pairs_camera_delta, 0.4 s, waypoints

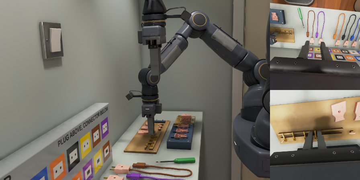R 67 167 1151, 5 98 18, 25 -19 95, 12. L 60 -56 799, 6 98 18, -25 19 -95, 30. Base. Camera 417, -5 -98 -18

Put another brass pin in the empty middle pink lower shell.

R: position x=+0 y=+11 z=+2 | L: position x=+0 y=+0 z=+0 | base forward=+0 left=+0 turn_left=+0.0
